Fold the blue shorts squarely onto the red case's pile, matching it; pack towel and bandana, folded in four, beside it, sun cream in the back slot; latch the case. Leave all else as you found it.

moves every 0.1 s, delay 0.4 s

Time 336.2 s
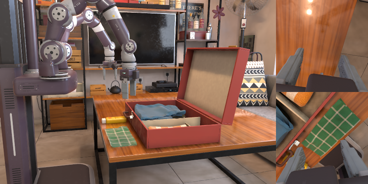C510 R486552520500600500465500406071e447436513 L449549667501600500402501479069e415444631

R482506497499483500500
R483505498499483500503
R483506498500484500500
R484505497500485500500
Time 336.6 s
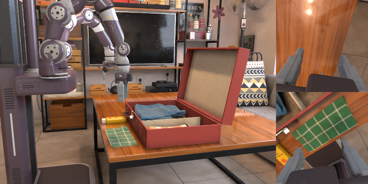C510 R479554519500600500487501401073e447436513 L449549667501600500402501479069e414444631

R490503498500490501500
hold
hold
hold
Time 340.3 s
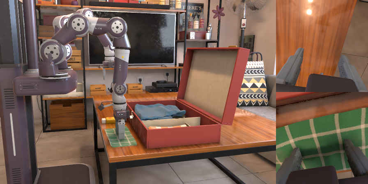C510 R476599519500600500523500403084e473472519 L449549667501600500402501479069e414444630

R500501499
R500502499
hold
hold
hold
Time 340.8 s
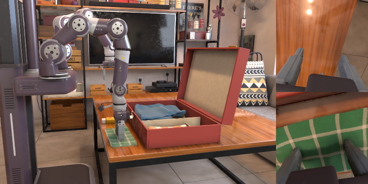C510 R476600520500600500523500403084e474473520 L449549667501600500402501479069e414444630

R499502500500500499490
hold
R499502499500500500500
hold
R499502499500500500490
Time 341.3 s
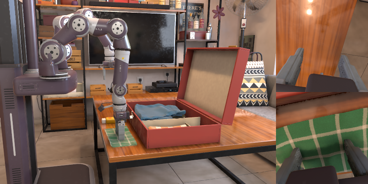C510 R476600519500600500523500403082e474473519 L449549667501600500402501479069e414444630

hold
hold
hold
R499501499500500500490
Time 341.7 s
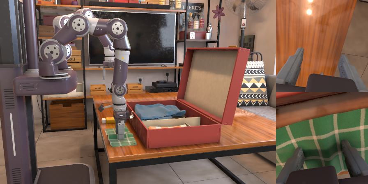C510 R476600520500600500523500403065e474473519 L449549667501600500402501479069e414444630

R499501499500500500490
hold
hold
R499502500500500500490
R499502500500500500490
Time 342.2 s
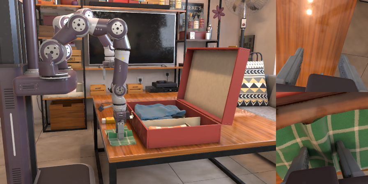C510 R476600519500600500523500403055e474473519 L449549667501600500402501479069e414444630

R499501499500500500490
hold
hold
hold
R499501499500500500490
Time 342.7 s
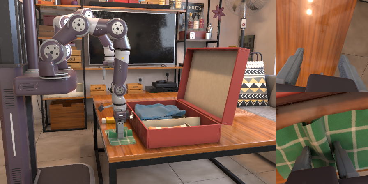C510 R476600520500600500523500403037e474473520 L449549667501600500402501479069e414444630

hold
hold
hold
R500501500500500500490
hold
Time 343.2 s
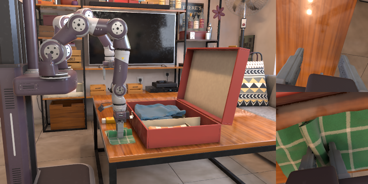C510 R476600519500600500523500403027e474473519 L449549667501600500402501479069e414444630

hold
hold
R499501499500500500491
hold
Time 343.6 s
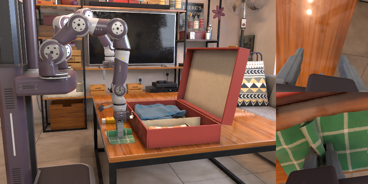C510 R476600519500600500523500403018e474473519 L449549667501600500402501479069e414444630

hold
hold
hold
R499501500500500500495
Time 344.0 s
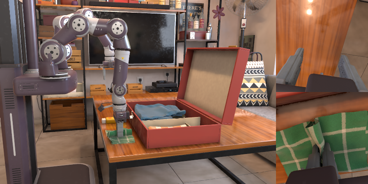C510 R476600519500600500523500403008e474473520 L449549667501600500402501479069e414444630

hold
hold
hold
hold
hold
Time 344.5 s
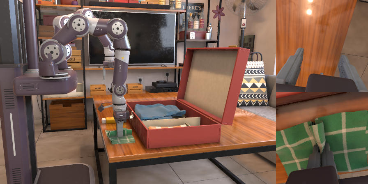C510 R476600520500600500523500403006e474473520 L449549667501600500402501479069e414444630

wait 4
R499494499
R499487499
R499484499
R500484500
R500484500
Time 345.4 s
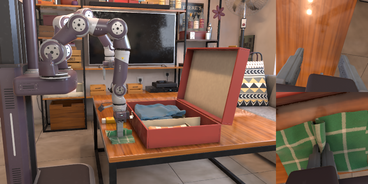C510 R476600520500600500523500403006e474473520 L449549667501600500402501479069e414444630

R500483500
R500479499500501500500
R501476499500503500500
R500474499500504500500
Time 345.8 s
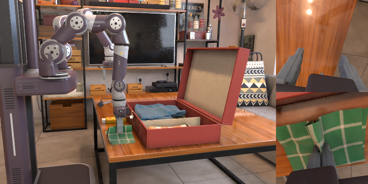C510 R476594519500600500523500403006e471467519 L449549667501600500402501479069e414444630

R501474499500504500500
R501475499500503501500e484478496
R501475499500503501500e483479496
R501474499500503500500e483480496
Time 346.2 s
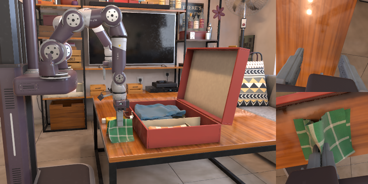C510 R476585519500600500521500402006e467458518 L449549667501600500402501479069e414444630

R502475499500504500500
R506478498500508501500
R512480497500513501500
R514482496500514500500
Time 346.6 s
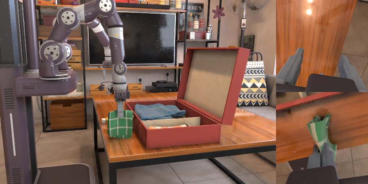C510 R477573519500600500516500401006e460448516 L449549667501600500402501479069e414444630

R514482497500514500500
R514481497500514500500
R514481497500514500500
R514481497500514500500
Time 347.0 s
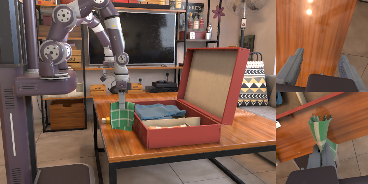C510 R480563518500600500504500400006e455441514 L449549667501600500402501479069e414444630

R515483497500514500500
R518490497500515499500
R522497496501515498500
R524499496501515497500
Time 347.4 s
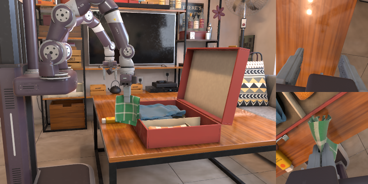C510 R486555517500600500482500402006e452438513 L449549667501600500402501479069e414444630

R523499497501515497500
R523499497501515497500
R523500496501515497500
R523500496501515497500
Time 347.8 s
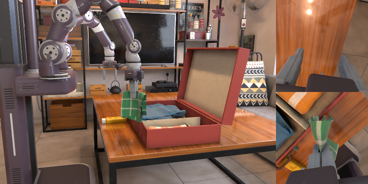C510 R494551516501600500461501408006e453437511 L449549667501600500402501479069e414444630

R524499497501515497500
R524499497501515497500
R523499496501515498500
R523499496501515498500
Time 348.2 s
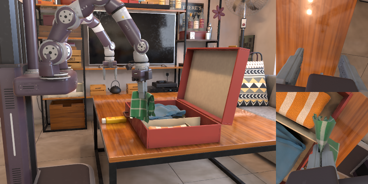C510 R505551514504600501440504420006e458441510 L449549667501600500402501479069e414444630

R523500497501514497500
R523504498502512495500
R523507499502510494500
R523509499502509494500
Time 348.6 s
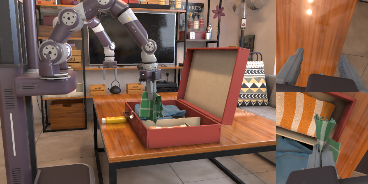C510 R516551513508600501424506436006e462444510 L449549667501600500402501479069e414444630

R523510500502509494500
R523509500502509494500
R523509500502508494500
R523509500503508493500
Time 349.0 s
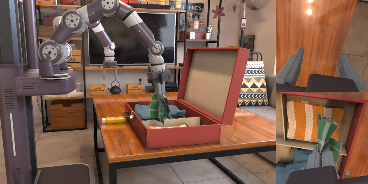C510 R526553512513599501413512452006e467449509 L449549667501600500402501479069e414444630

R523509500503509493500
R523509500502509494500
R521508500502508495500
R512505500501505496500
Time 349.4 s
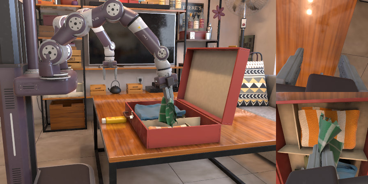C510 R537557512521598502409520464006e472456509 L449549667501600500402501479069e414444630

hold
R499499500
hold
hold
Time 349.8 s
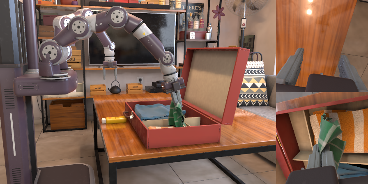C510 R547561511529596501407529478006e476463509 L449549667501600500402501479069e414444630

hold
hold
hold
hold
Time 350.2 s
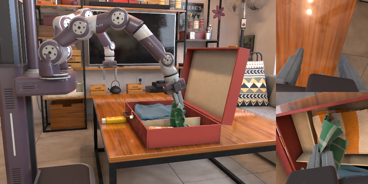C510 R548562511531595501407530479006e476463509 L449549667501600500402501479069e414444630

hold
hold
hold
hold
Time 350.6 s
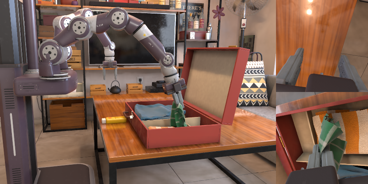C510 R548562511531595501407530479006e476463509 L449549667501600500402501479069e414444630

hold
hold
R506503501500500498500
R513507503501500497500
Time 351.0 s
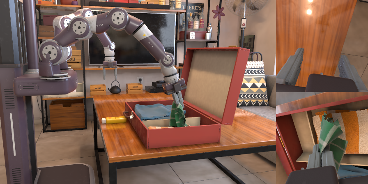C510 R548562511531595501407530479006e476463509 L449549667501600500402501479069e414444630

R515508503501500497500
R514508503500500496500
R509508502500500496500
R503508501
